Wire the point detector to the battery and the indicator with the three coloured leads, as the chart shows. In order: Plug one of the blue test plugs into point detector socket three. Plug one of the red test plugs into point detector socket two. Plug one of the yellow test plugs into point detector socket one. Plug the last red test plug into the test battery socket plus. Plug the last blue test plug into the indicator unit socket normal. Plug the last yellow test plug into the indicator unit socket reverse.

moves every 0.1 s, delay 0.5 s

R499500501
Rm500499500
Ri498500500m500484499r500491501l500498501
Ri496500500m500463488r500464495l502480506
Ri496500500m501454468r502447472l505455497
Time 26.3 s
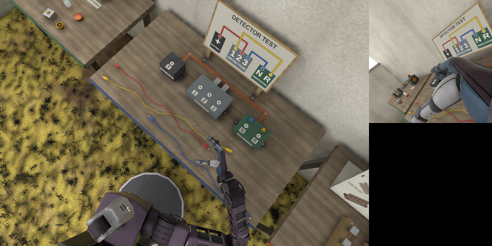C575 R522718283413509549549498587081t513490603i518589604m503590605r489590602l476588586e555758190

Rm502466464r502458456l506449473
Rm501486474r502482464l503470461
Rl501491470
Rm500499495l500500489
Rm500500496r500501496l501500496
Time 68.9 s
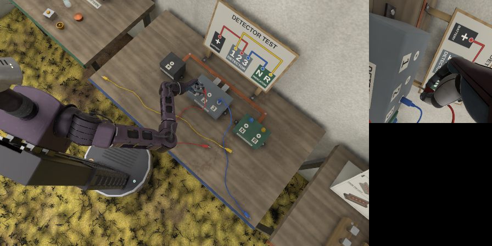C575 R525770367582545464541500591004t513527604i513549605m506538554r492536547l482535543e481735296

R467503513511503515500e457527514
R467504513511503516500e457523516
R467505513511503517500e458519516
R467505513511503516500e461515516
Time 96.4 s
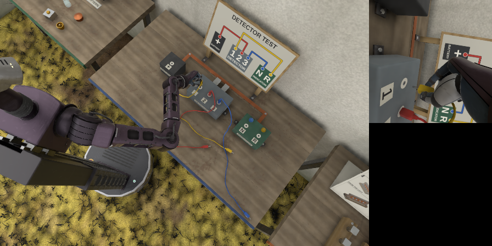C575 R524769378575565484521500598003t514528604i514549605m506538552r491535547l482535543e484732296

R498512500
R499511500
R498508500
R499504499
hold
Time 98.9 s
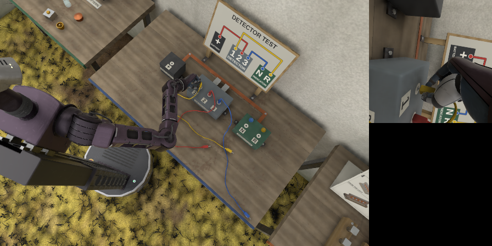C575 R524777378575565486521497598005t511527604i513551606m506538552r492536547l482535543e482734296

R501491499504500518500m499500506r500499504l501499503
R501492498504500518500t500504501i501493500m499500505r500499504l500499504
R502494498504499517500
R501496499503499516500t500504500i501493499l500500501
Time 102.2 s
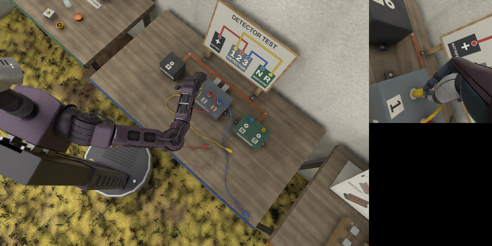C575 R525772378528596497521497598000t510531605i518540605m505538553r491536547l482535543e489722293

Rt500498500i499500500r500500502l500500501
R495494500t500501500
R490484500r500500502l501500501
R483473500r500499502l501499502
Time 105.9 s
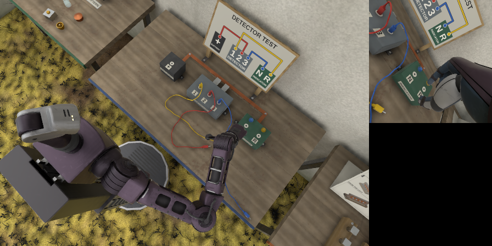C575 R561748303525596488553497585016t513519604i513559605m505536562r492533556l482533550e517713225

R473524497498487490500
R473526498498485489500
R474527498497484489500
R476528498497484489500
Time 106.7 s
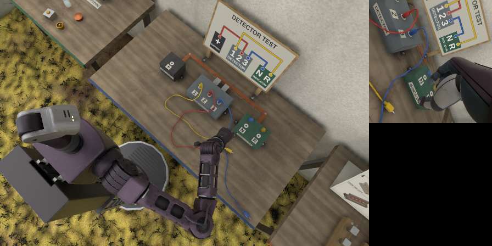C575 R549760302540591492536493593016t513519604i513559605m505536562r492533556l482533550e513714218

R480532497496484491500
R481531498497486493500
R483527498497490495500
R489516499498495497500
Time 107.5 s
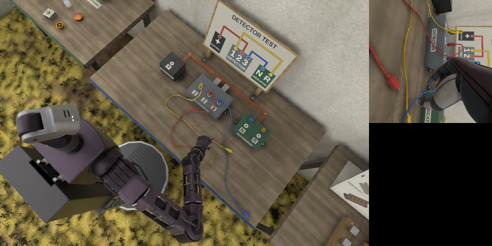C575 R532784301563578507491499600016t513519604i513559605m505536562r492533556l482533550e505723214

hold
hold
R500500502
hold
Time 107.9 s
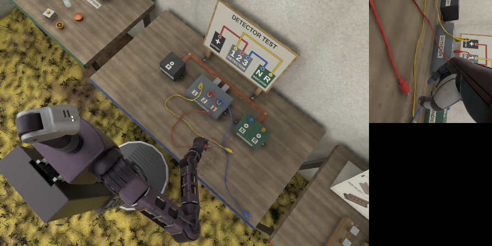C575 R531787300564577508488500599016t513519604i513559605m505536562r492533556l482533550e504724214

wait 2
R501513500
R501527499500501500500t499504500i500496500
R500533499
R499527500t500504500i500496500
R499516501t500504500i500495500
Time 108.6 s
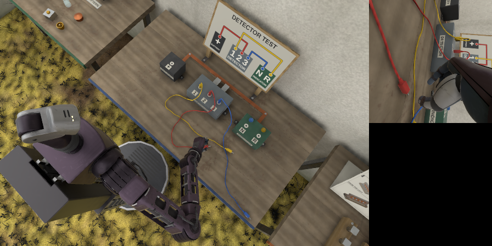C575 R531787301564577508488500599016t513519604i513559605m505536562r492533556l482533550e504724214

R499506501
Rt500503500i500495500
Rt500503500i501495500
Rt500504500i501495500
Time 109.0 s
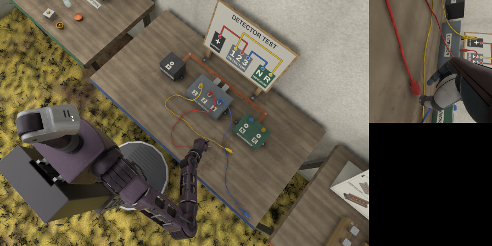C575 R531797300564577507489500599011t512523604i513556605m505536562r492533556l482533550e500732216

Rt500503499i500497499r500500499
Rt501507498i501493497m500500498r500500498l501500499
Rt501511496i502488495m500500497r500500497l501500498
Ri502489496
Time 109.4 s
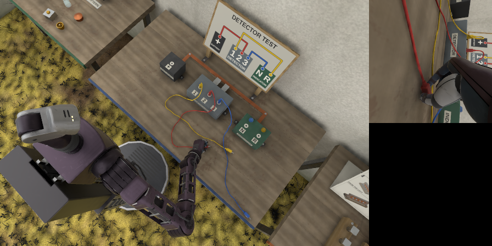C575 R531800300564577507489500599005t513526604i513551606m505536562r492533556l482533550e499733216

Rt501512496i502489496m500500497r500500497l500500498
R500493501t501511497l500500498
R500482501m500500497r500500498
R500468501t501510497r500500498l500500498
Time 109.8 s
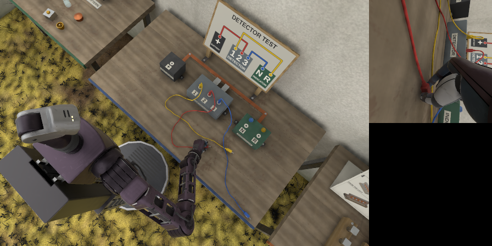C575 R531800300564577507489500599003t513527604i513549605m505537561r492533555l482533549e499733216

R499456501
R499448501i501490497m500500498r500500498l500501498
R498444502m500500498r500501498
R498442504502501501500m500500498
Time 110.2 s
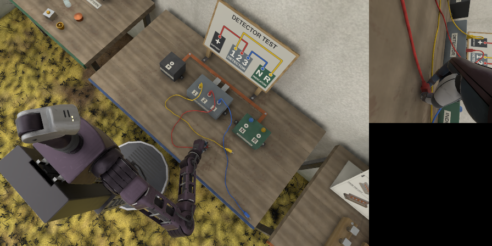C575 R531798300564577507488500599003t513527604i514549605m505537558r492533552l482533546e500731216

R497443506506503503500m500500498r500501499l500501499
R496446508511504506500
R495447511514505509500
R494448515516505510500
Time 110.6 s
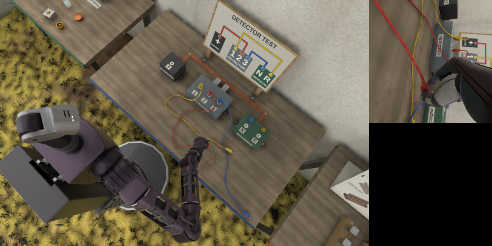C575 R531780300564577507489500599003t513527604i513549605m505537556r492533549l482534544e507718213

R491451521516505511500m500501499r500501499
R487457530516504511500
R483464539515503512500e503542518
R480475545514502513500e504557532
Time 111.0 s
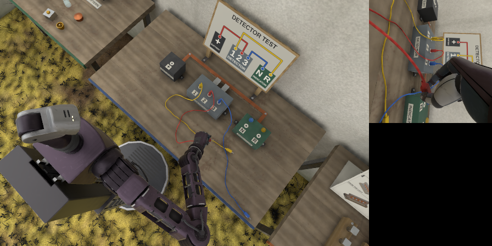C575 R530757303560579513493489599003t513527604i513549605m506537553r492534548l482535543e511702211

R478484549513502514500e504559544
R477492551512502515500
R476496552511501515500
R476500552510500516500
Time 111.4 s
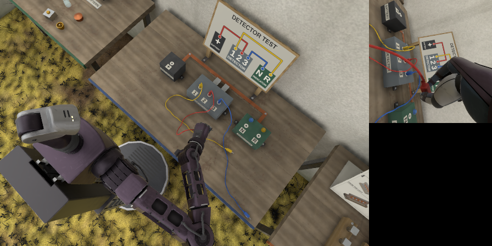C575 R526739312549583527503467594004t513527604i513549605m506538553r492535547l482535543e513706214

R476502552509500518500
R477504551507501518500
R477504550506501519500
R479506548504501519500
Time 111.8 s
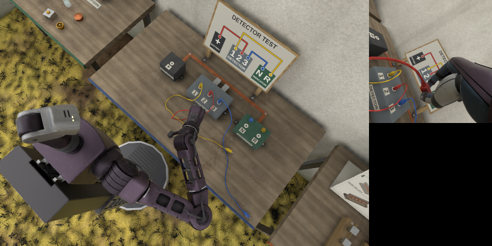C575 R517733332533585541514453587004t513527604i513549605m506538553r492535547l482535543e514728234

R480508547503500519500
R481510546501501520500
R483512544501502520500
R484515542500502519500
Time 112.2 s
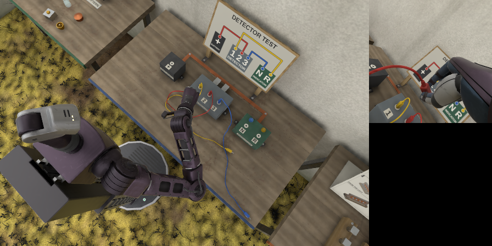C575 R507734354512585551527448581004t513527604i513549605m506538553r492535547l482535543e509741257

R486517539499502519500
R487519538498502519500
R489521536497503519500e490495527
R491524535497504519500e493492525
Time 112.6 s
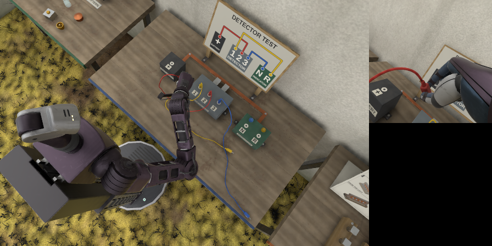C575 R499737373489584553541455579004t513527604i513549605m506538553r492535547l482535543e501746275

R493525533497504519500e491492525
R494527532496505519500
R495529530496505519500
R496529527497505515500
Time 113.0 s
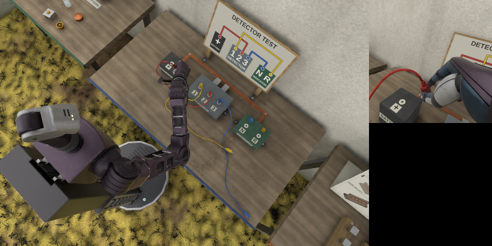C575 R493744389468579553553469579004t513527604i513549605m506538553r492535547l482535543e495746288

R498527523498504510500
R499519515499503505500
R500509507499501502500
hold
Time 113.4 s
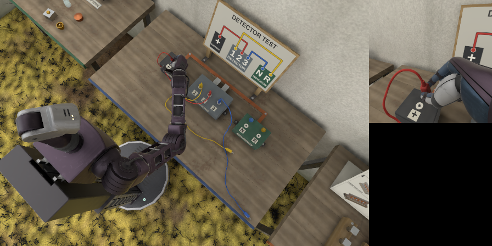C575 R490755403450570551563489577004t513527604i513549605m506538553r492535547l482535543e490743298

R500500499
hold
hold
hold
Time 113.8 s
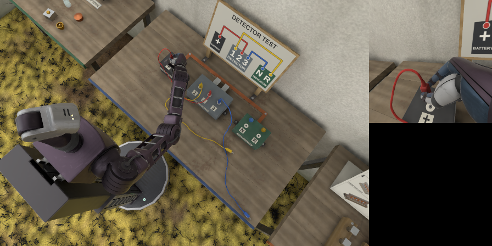C575 R489764411443564551567500574004t513527604i513549605m506538553r492535547l482535543e486740305

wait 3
R498506500501500501500
R497513500501500502500e501501499
R497516500501500502500e502500499
R499513500e503498500
R500510499
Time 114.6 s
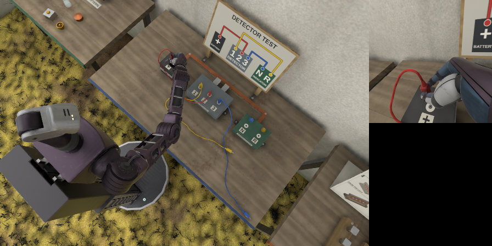C575 R489764411443565551567500574004t513527604i513549605m506538553r492535547l482535543e486740305

R500508499
R499509499
R498508500
hold
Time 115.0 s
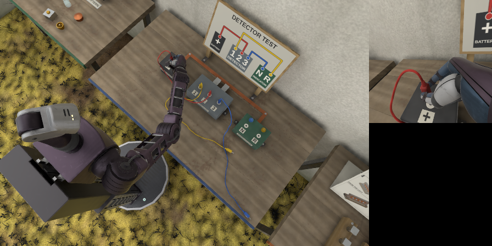C575 R488769411442563552567501574004t513527604i513549605m506538553r492535547l482535543e486740305

R499502500
hold
hold
hold
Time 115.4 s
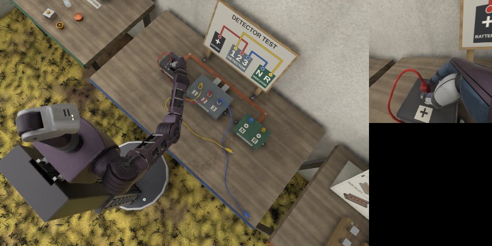C575 R489773411442563552567501574003t513527604i513549605m506538553r492535547l482535543e486740305

R498503500t502516494i503484493m500500501r499501500
R498505500t503523491i504477489
R498506500t503524490i505477489
R499506500e502498500
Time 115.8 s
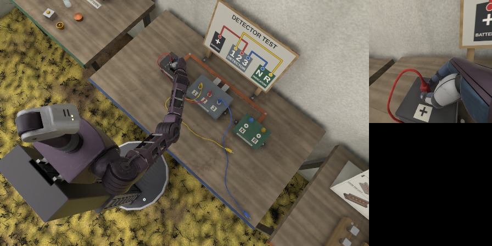C575 R489773411442562552567501574003t513527604i513549605m506538553r492535547l482535543e486740305

R499506500m500500499e504497500
R499507499e503497500
R499508499e500499500
R498508499
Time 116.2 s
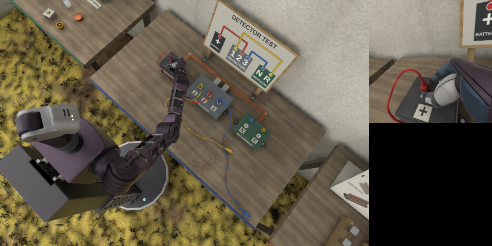C575 R489774411442563552567501574003t514528604i514548605m506538553r491536547l482535543e485740306

R498508500
hold
hold
Rt500523490i505477488
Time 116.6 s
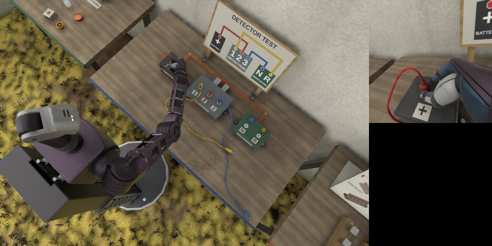C575 R489775411442562553567500574002t515528604i513549605m506538553r491536547l482535543e486738306

hold
R498506500
R498507499
R498507499
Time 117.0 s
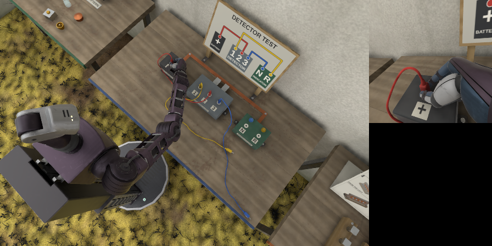C575 R489776411442562553567500574002t515528604i513548605m506538553r491536547l482535543e486738306

R498507500
R498504500t499524490
R499499500
R499498500
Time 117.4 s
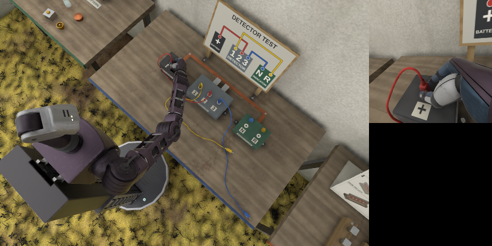C575 R489776411442562553567500574002t515528604i513548605m506538553r491536547l482535543e486738306

R499498500
Rt500513496i502488496
R499500500t501500500i500500501
Rt501498500i500502500
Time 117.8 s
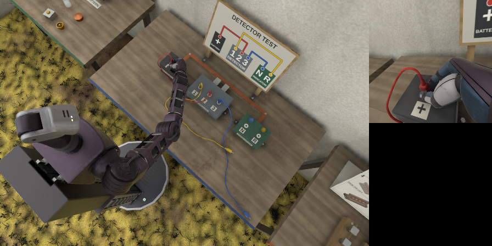C575 R489776411442562553567500574003t515528604i513548605m506538553r491536547l482535543e486738306

Rt501496499i500504499
Rt500493500i500508499m500500502r500500501l500500501
Rt499494500i499508500m500497504r500499504l500498504
Rt498497500m500499505r500499503l500499503
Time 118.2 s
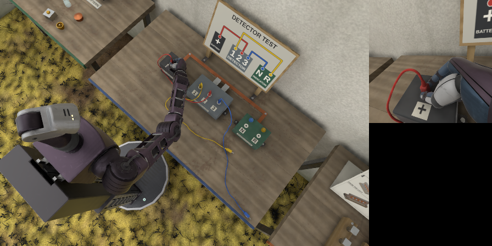C575 R489776411442563552567501574004t513527604i513549605m506538553r491536547l482535543e486739306

R499498498m500500505r500499505l501499504
R504489492m500500505l501499503
R511479484m500500502r500499504
R518471472m500500502r500500502
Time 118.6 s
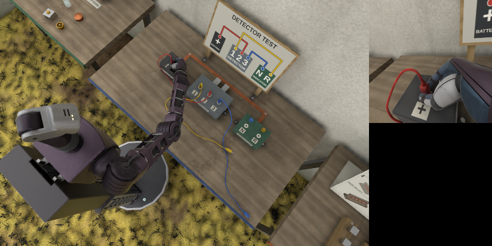C575 R489776411442563552567501574012t514521604i513555605m506538554r491536548l481535544e486738306

R522469462l500500501
R524470455499500496500m499500502r500500501
R523473452497500491500
R522476451495500487500e528496457
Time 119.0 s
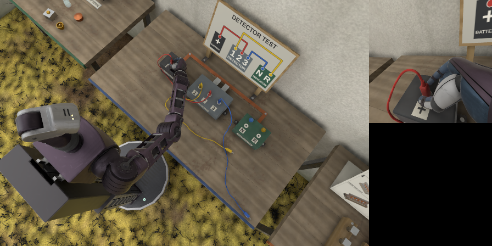C575 R490773410442563552567501574015t513520604i512559605m506536560r491534553l482533548e489740302

R522479450495501485500e527492457
R522482449495501484500
R522484448494502484500
R522485448494502484500
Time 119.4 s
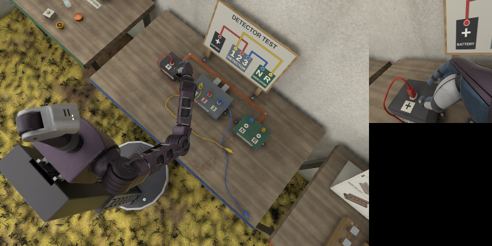C575 R499761394445565552568499574015t513520604i512559605m505536562r491534555l482533550e500742286

R522487448493502484500
R522489447493502485500
R522490447493503486500
R522492447493503486500
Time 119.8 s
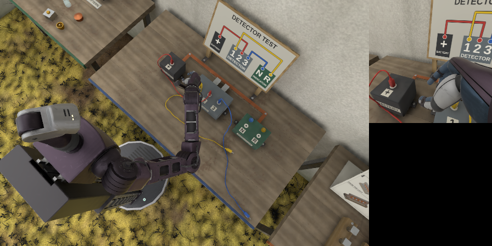C575 R509754374461579548568490573015t513520604i513559605m505536562r491534556l482533550e509739268

R523493447493504486500
R522496447492504487500
R522497447492504487500
R523498447491504488500
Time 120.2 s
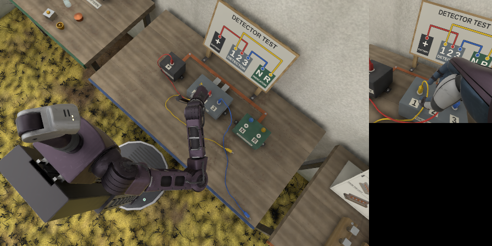C575 R519749352480589541568482571015t513520604i513559605m505536562r491534556l482533550e514733250

R523500447491504489500e498451455
R523502447491504490500
R523503447491504490500
R523505448490505491500
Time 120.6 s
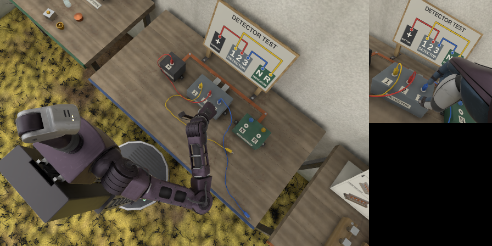C575 R529747330500595533568476570015t513520604i513559605m505536562r491534556l482533550e516722230

R522507449489505492500
R523510449489504492500
R523511449489504492500
R523514448488504493500
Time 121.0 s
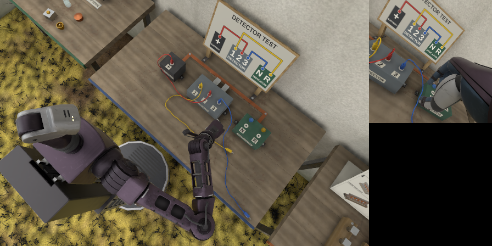C575 R538747308516597521568474569015t513520604i513559605m505536562r491534556l482533550e514701214

R523515449488504494500
R523517450488504495500
R523519451488504495500
R522522452487504495500
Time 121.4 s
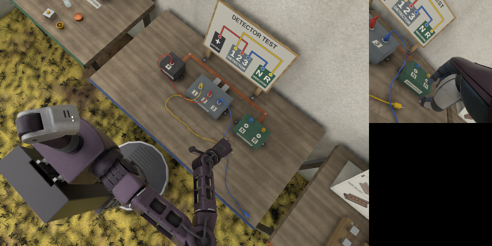C575 R548750286528596506569476568015t513520604i513559605m505536562r491534556l482533550e511678209

R522524453486503495500
R521526453486503495500
R521528454486502496500
R520530455486502496500
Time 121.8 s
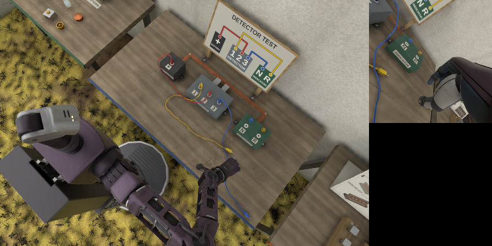C575 R558757265535593489571481568015t513520604i513559605m505536562r491534556l482533550e509673209

R520531457486502497500
R519532457488502497500
R518532460491501498500
R515528466495500498500
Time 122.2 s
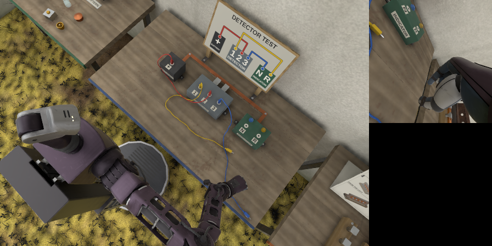C575 R567767245540587471573489568015t512520604i513559605m505536562r491534556l482533550e510677208

R511522474
R506512485
hold
R500500501499500500500
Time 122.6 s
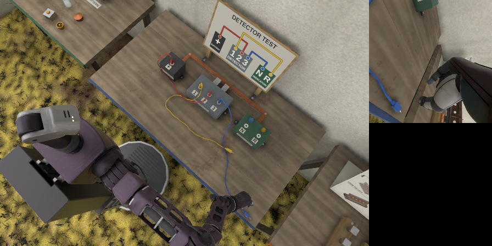C575 R575779226543579455574498567015t512520604i513559605m505536562r491534556l482533550e511689208

R499499502
hold
hold
hold
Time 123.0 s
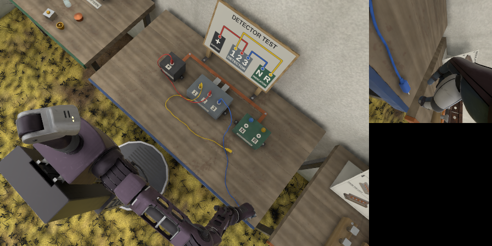C575 R579787216544577453574499568015t512520604i513559605m505536562r491534556l482533550e511695208

hold
R500499502
hold
hold
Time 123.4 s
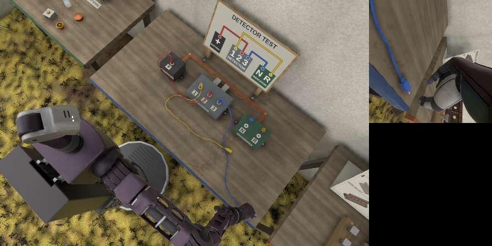C575 R579787217544577453574500568015t512520604i513559605m505536562r491534556l482533550e511695208

hold
R500513501500501500500
R501527501t500504500i500496500
R501532501
R500526501i500496500
R499515501t500503500i500496500
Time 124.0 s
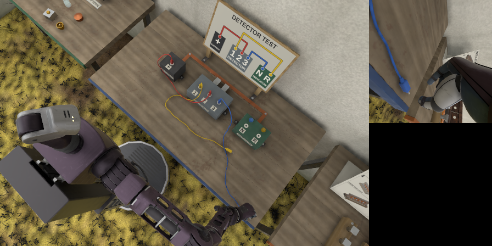C575 R579787217544576453574500568015t512520604i513559605m505536562r491534556l482533550e511695208

Rt500503500i500496500
R499500501i500495500
Rt500503500i501495500
Rt500503500i501495500
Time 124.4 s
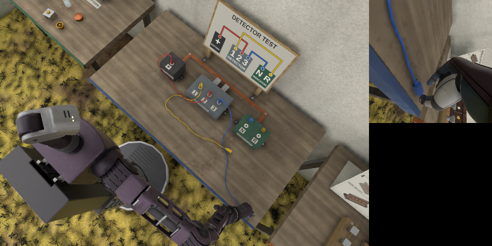C575 R580798217543577452574500567010t513523604i513555605m505536562r491534556l482533550e510707210

Rt500499500i500499499
Rt500503499i500495498r500500499
Rt501508498i501491497m501500498r500500498l501500498
Rt501512496i502489496m501500497r500500497
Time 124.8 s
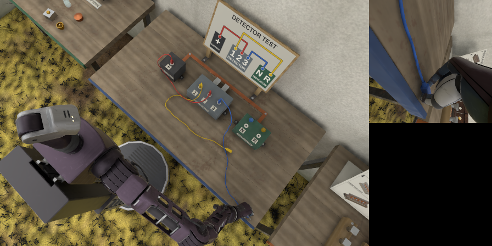C575 R580799217543577452574500567005t513526604i513551606m505536562r491534556l482533550e509708211

R500493503501500500500t501511497i502490497l501500498
R500482507502501499500t501511497m500500497r500500498l501500498
R500473514506502497500r500500498
R499470521512504495500t501510497m500500497r500500498l500500498
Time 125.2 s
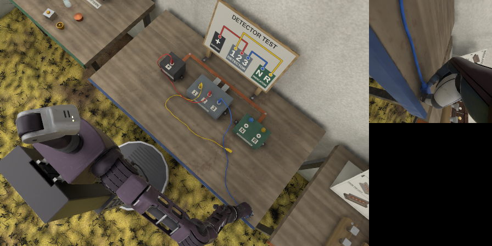C575 R580800217543577452574500567004t513526604i513549605m505536562r491534555l482533549e509708211

R499472527516506494500r500500498l500500498
R500475531518506494500m500500497r500500498
R500479534519505494500r500500498l500501498
R500480536519505494500m500500498r500501498
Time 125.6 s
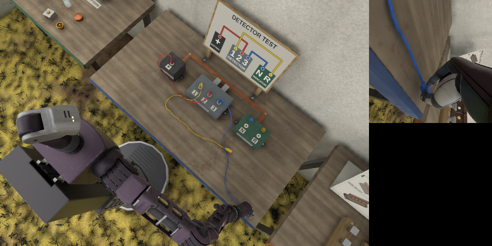C575 R580794219544578454575496566003t513527604i514549605m506536558r492534552l483533547e510703210

R499483538519504495500
R499485540520504496500
R499486541520503497500t502509497m500501499r500501499l500501499
R499487541520502498500
